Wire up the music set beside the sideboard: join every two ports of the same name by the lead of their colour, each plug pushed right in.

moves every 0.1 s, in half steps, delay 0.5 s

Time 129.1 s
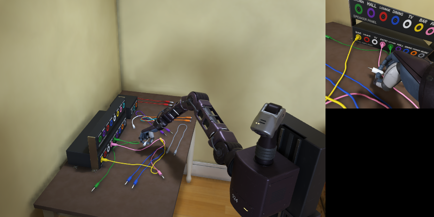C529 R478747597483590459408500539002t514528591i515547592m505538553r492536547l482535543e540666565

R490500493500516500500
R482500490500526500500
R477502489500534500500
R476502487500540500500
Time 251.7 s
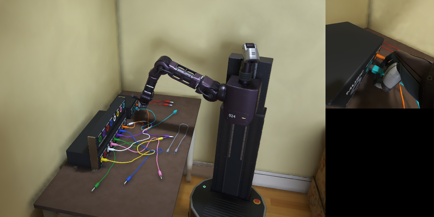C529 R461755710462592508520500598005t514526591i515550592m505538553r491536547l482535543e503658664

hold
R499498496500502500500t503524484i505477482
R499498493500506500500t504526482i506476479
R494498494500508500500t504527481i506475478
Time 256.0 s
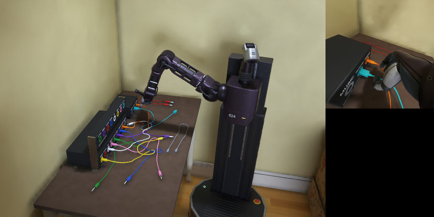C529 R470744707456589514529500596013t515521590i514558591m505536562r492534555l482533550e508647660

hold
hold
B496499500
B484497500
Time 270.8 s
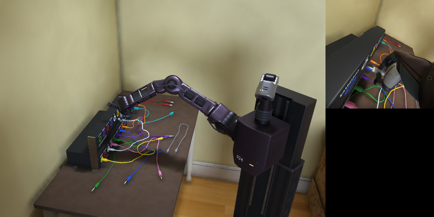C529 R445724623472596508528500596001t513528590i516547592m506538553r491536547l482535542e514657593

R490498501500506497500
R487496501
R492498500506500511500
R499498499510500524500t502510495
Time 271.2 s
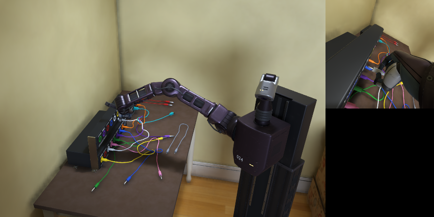C529 R445724623476597509534500594001t513528590i516547592m506538553r491536547l482535542e512660591

R501498499513500533500e520460509
R501498499514500534500
R501498499514500534500
R500498497511500531500
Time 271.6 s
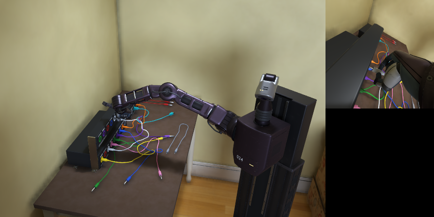C529 R442724623479597509538500593001t513528590i516547592m506538553r491536547l482535542e509664588

R500498497507500521500
hold
Rt503509496i502491495
hold
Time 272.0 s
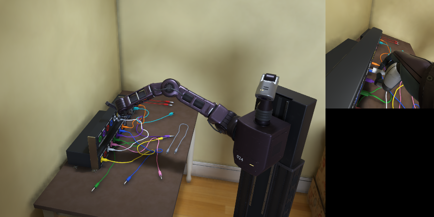C529 R442724624462591516538500592001t512528590i516547592m506538553r491536547l482535542e512658589

hold
Rt503510496i499490495
hold
Rt503509496i498491495
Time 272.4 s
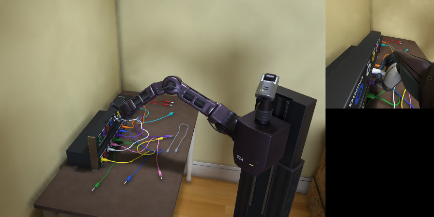C529 R441724624449584521538500593001t512528590i516547592m506538553r491536547l482535542e513654589

hold
R500498494t505514493i501486491m500500501r500500501l500499501
R501496493500504500500t506522485i505479483
R499496493500506500500t507527480i506476478
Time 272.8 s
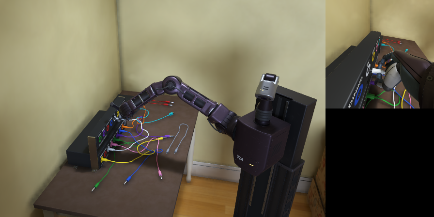C529 R441724624449584521538500592001t512529590i519547592m506538553r491536547l482535542e513654589

R493496496500508500500l501500500
R490496499500506500500m500500499
R489496500500506500500i506475477l500501500
R486498500501506501500t508525481r500501499
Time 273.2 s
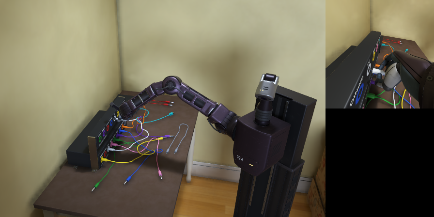C529 R441724624449584521538500592001t512529591i515547592m506538553r491536547l481535542e513654589

R487500499500508500500
R487498499500506500500
R484498499500506500500
R482498498501506501500
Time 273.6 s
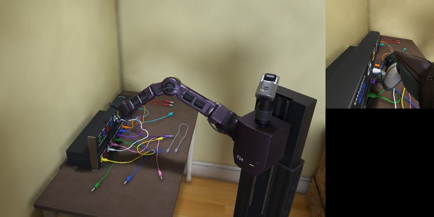C529 R441724623450584523542500591000t511530590i515548592m506538553r491536548l482534543e512656587

R479498498501506501500
R479498498501508501500
R479498498500510500500
R484496496
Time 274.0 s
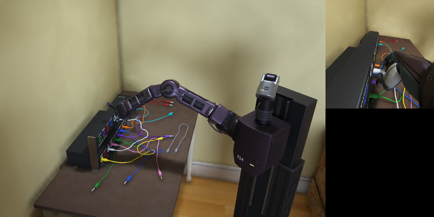C529 R439724624452584525547500588000t510531590i516548592m506538553r491537547l481535543e510659586

R486496497499496501500
R486496497500488503500
R487498499501484501500
R489498497501488501500
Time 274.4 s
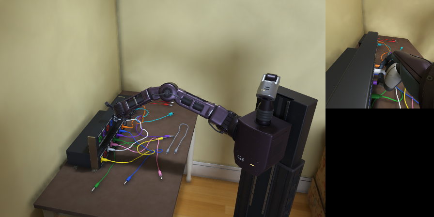C529 R438724624453584528551500586000t508532589i516548592m506538553r491537547l481535543e507662584

R493498496500494500500
R494498494
R494498494500500500500
hold
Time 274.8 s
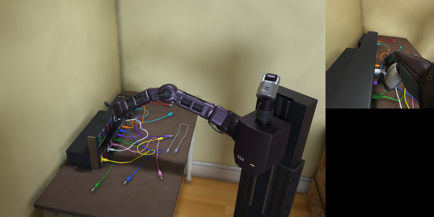C529 R437724624453584528551500586000t507532589i516548592m506538553r491537547l481535543e507663584

hold
hold
hold
R501498496t510522485i505476481m500500501r500499500
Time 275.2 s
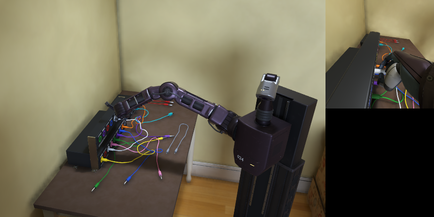C529 R437724624452584526547500588000t507532589i516548592m506538553r491537547l481535543e508661585

R507498496t508511494i502488491m500499504r500498502l501498502
Rt506496500i499504498m500499507r500498506l501498505
R506498497t505490502i499510500m500501506r500498507l501498506
Rt505488502i497511500m500500505r500499506
R506496500t502491501i498508500m500500504r500500505
R510480499t501497500i499502500l500500501
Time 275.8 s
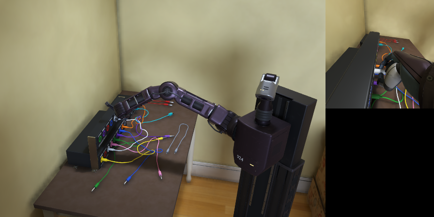C529 R438724624452584526548500588000t508532590i516548592m506538553r491536547l481535543e509660585

R520462494t500501499i500499500
R547452488497500497500r501500500
R574458481496500493500r500500499
R595470479496500490500
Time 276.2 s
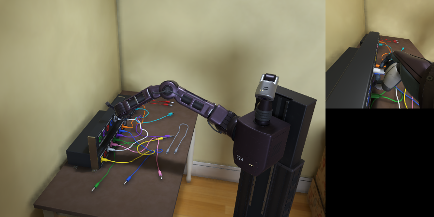C529 R438724624452584526547500588013t514521591i514558592m506537561r491533555l482533549e509659586

R599482478496500490500
R585490481496500490500
R564494485
R534498492497502494500
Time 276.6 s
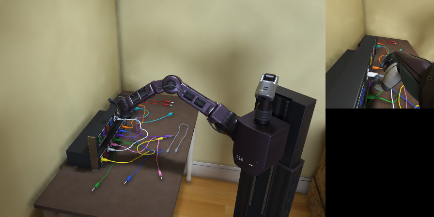C529 R444717622452584525547500588014t514521590i514558592m506537563r492534557l482533550e513653587

hold
hold
hold
hold
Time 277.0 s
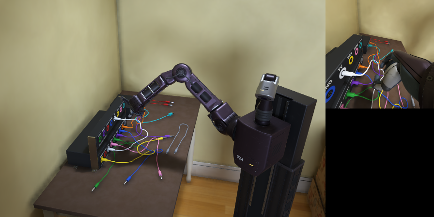C529 R461714619457588523547500588014t514521590i514558592m506537563r491534556l482533550e524640590

R504498499
R508504500499504499500
R521512502496510499500e499502499
R535524504490518496500e500502500
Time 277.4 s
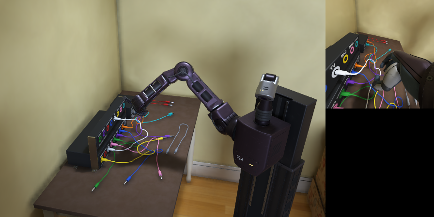C529 R464714618459589522548500588014t514521590i514558592m506537563r491534556l482533550e526638590

R551534506484528496500e501502504
R564542505480538494500e500506511
R579548503477548491500e501508513
R593552498476556490500e500510514
R606556491475566489500e501510516
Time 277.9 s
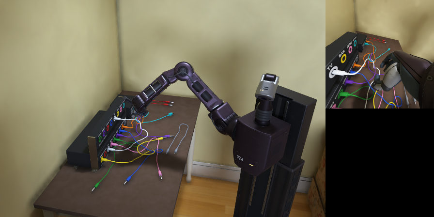C529 R465715618460589522550501587014t514521590i514558592m506537563r491534556l482533550e526638591

R613554481475574486500e501512518
R618552471473584484500e501514518
R619546461475592483500e503514520
R618538448476600481500e504514521
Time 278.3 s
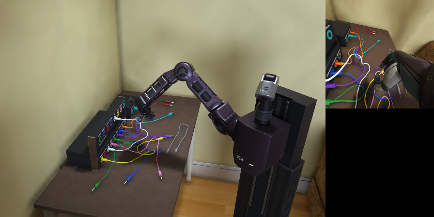C529 R477723620469593519569508572014t514521590i514558592m506537563r491534556l482533550e527638592

R609530437477606477500e504514524
R597524430480612474500e504516524
R580516424482618473500e504518524
R560510424485622470500e506516523
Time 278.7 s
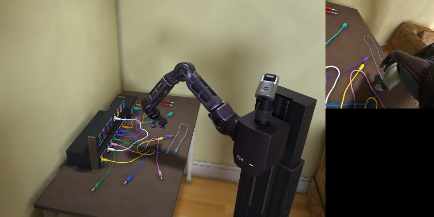C529 R499734616485598514595511529014t514521590i514558592m506537563r491534556l482533550e527640595

R540504430486624469500e507516524
R520502438489624466500e507516524
R502502453492622466500e507516521
R487504470493622467500e507516521
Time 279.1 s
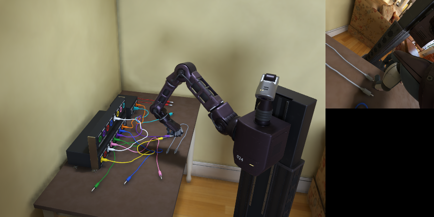C529 R520740605504600503592497461014t514521590i514558592m506537563r491534556l482533550e528642598

R477506489493620467500e508514520
R473508507495616469500e508514520
R472512525496610470500e507512518
R474514539499606473500e507510516
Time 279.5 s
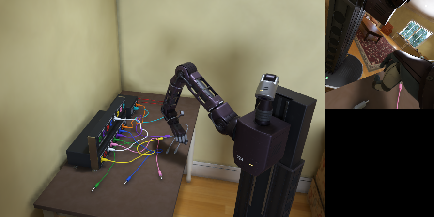C529 R530742591520597484531478408013t514521590i514558592m506537563r491534556l482533550e530644602

R480516551499600476500e506512514
R487516558500592480500
R495514564502586482500
R502512562504576484500
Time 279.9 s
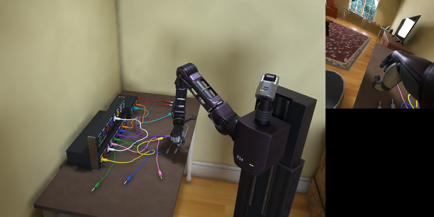C529 R526743587519591463450476417013t514521590i514558592m506537563r491534556l482533550e531647606

R510512558504566487500
R511510551504556490500
R512508544504546493500
R511504534503534494500
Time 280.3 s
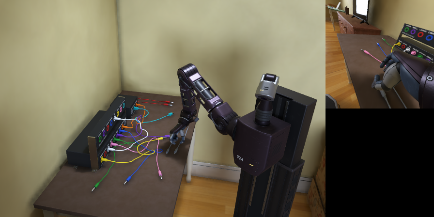C529 R522746597505588453406488468013t514521590i514558592m506537563r491534556l482533550e533649609

R510502521501522496500
R506500511501512499500
hold
hold
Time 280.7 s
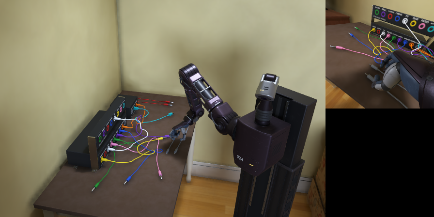C529 R522748609491589455401498514013t514521590i514558592m506537563r491534556l482533550e534650611

hold
hold
hold
hold
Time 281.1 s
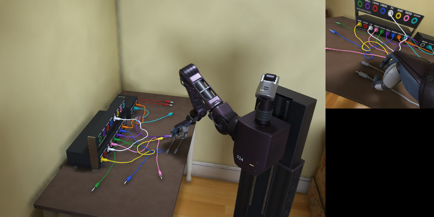C529 R524749614486590458405500532013t514521590i514558592m506537563r491534556l482533550e535650611

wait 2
R494508480500502500500
R490516462
R488530448501502499500
R488536450501502499500
R490544465
R494544480
R499542493
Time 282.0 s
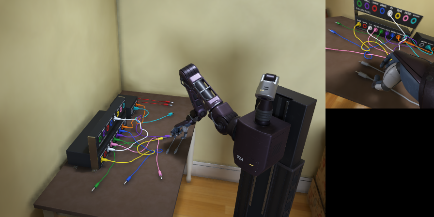C529 R524749614486590458405500532013t514521590i514558592m506537563r491534556l482533550e535650611

R500536497
R501522499
hold
hold
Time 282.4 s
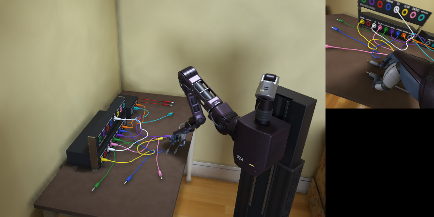C529 R521756605486590459406500534013t514521590i514558592m506537563r491534556l482533550e533655613

hold
hold
R500500497500502500500t500504500i501495500
R500500497500504500500
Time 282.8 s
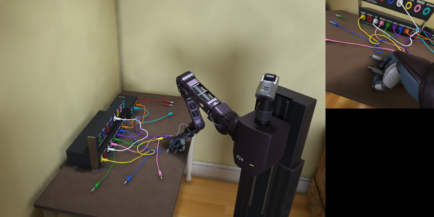C529 R521763604486590459406500534013t514521590i514558592m506537563r491534556l482533550e532662616

Ri500495500
Rt500502500i500495500
Rt500502500i500495500
Rt500498500i500499500
Rt500502499i500497499m500500499r500500499
Rt500503500i500498500
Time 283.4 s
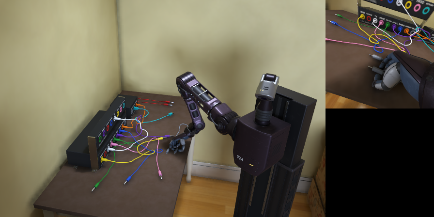C529 R521763604485590459406500535009t514524590i515555592m506537563r491534556l482533550e532662616

hold
R500498497t500499500
R500482497t501503498i501496497r500500499l500500499
R500466497t501507496i502492495m500500497r500500497l501500498
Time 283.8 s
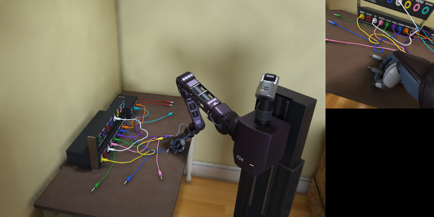C529 R521763604485590459406500535005t514526590i515550592m506537563r491534556l482533550e532662616

R501456499t501509496i502491495
R503460497l501501498
R501474499t500507497i500494497m500500497r500500498l501500498
Rt500504498i500496498r500500498l500500498
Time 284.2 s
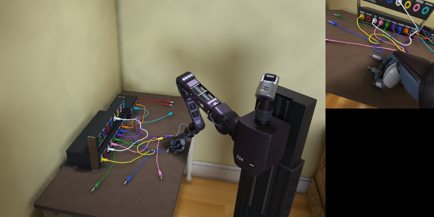C529 R521763604485590459406500535003t514527591i515549592m506537562r491534555l482533550e532662616

R499498499m500500497r500500498l500500498
Rm500500497r500500498l500500498
Rt500504499r500500498l500501498
hold
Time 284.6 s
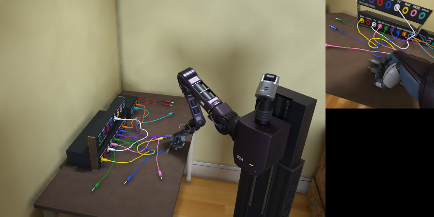C529 R521756604485590459406500535002t515528590i517547591m506537559r492534553l482533548e533655613

hold
R501476501500502500500t501506497i501494497r500501499l500501499
R503456509500504500500t501508496i501493496m500501499
R508450540499516499500t501509496i501492496r500501499
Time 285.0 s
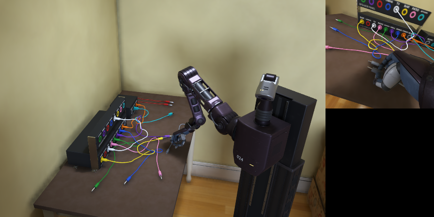C529 R521755604485590459406500535002t515528590i516547591m506537555r492534550l482533545e533654613

R514464574497528497500r500501499
R515480600497536497500m500500499
R514488608497540497500t501508497r500501499
R509490609497542494500t501509496i502491495
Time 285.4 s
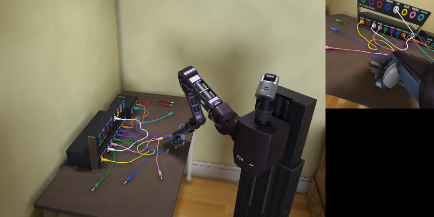C529 R521754604485590459407500536002t515528590i516547591m506537554r492534549l482534544e534652612

R501488609497542494500t501510495i502490494
R492486609497540494500t501511494i502489493e496512504
R485484610497540497500t501512494i501488493e493514504
R473482609497540497500t501513494i501487492
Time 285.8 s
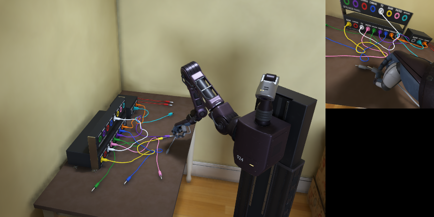C529 R523746617480590460413502550002t515528590i515547592m506538553r492535548l482535543e537646610

R458480600497540500500
R436478586499536504500t502512494i501488492
R418478567501532507500t502511495i501489493
R401480548504526510500t502509496i501490494
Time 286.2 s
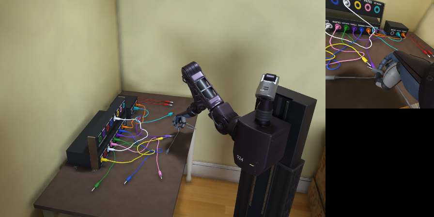C529 R524744639472589464430507571001t515528590i517547592m506538553r492536547l482535543e537647611

R391482532506520511500t501508496i502491495
R387484522506518511500i502492495
R385484515506518511500t500507496
R387488508504520510500t500507497
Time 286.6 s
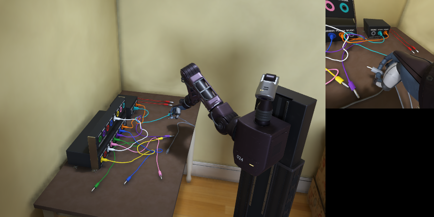C529 R516741659464588470451509587001t515528591i517547592m506538553r492536547l482535543e536649612

R387492499503522511500i500493496
R390498488501524510500t501508496i500492495
R393502480501526507500
R400510473500528506500t501507497i502493496
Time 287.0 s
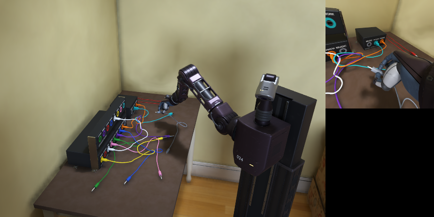C529 R495737668454586478464504593001t515528591i516547592m506538553r492536547l482535543e534651611

R414518470497528503500
R441528474493526499500t501508496i502492495
R466532483490522496500
R487530490492518494500i500492495
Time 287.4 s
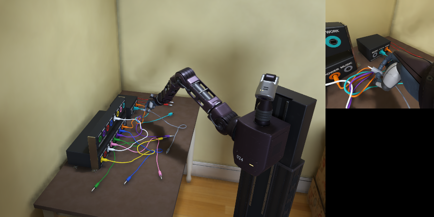C529 R473735669446583487477501597002t515528591i515547592m506538553r492536547l482535543e529655609

R496528493492514494500t500506497i499494496
R500528492490512493500t500504498i499496497m500500501
R501528493489512494500m500500502r500500501l500500501e508524523
R501528493489512494500e508526523
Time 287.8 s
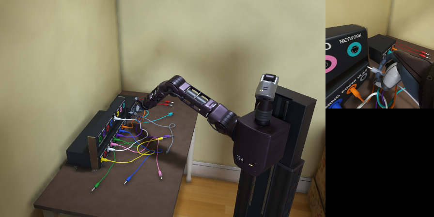C529 R456739664443582496496502600002t515528591i517547592m506538553r492536547l482535543e517663601

R501528493490512493500t501506498i501494497e508528520
R501530493490512493500m500500499e506534520
R501528493490512496500t501507497r499500499l500500499
R501528493490510496500
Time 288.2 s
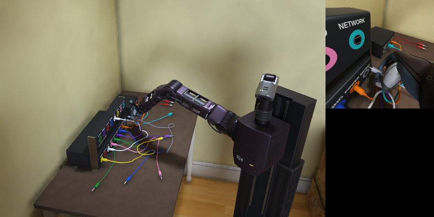C529 R454745663446584496507509599002t515528591i515547592m506538553r492536547l482535543e515668601

R503522494492508497500t500506497
R501514496494506497500
hold
hold
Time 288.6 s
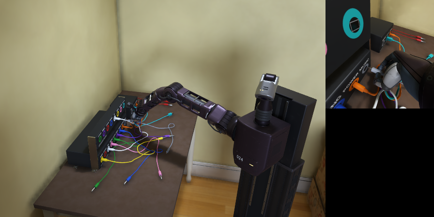C529 R454751662450586494516515598002t515528591i515547592m506538554r492536548l482535544e516673604

Rt501505498r500501500
hold
hold
hold
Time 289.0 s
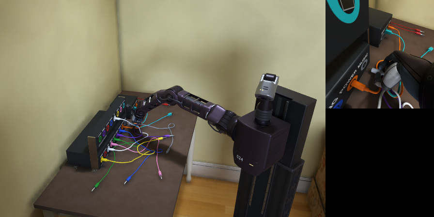C529 R454756661451587492522521595002t515528591i515547592m506538553r491536547l481535543e517677607

R501496499501502504500
R500496500501504507500
R499496499503504509500
R499496499503504509500
